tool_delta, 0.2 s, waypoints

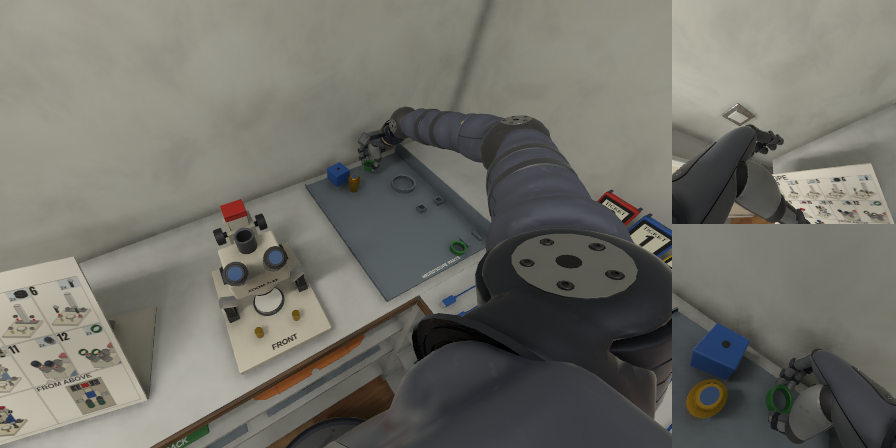R 103 601 735, 0 100 0, -47 0 88, 29, tips 15 25 124, 24 69 125, 6 69 125, -9 41 57, -21 40 53. L -475 201 176, 0 100 0, 65 0 -76, 96, tips 15 12 123, 21 -106 124, 4 -106 125, -13 -107 122, -28 -104 102. Base. Head -40 50. Camera 645, 0 77 64, 100 0 0

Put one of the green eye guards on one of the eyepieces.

R500500488499500500485t502527491i498485496m500487495r499501499l500502498 L499501501 B500500499 E500499
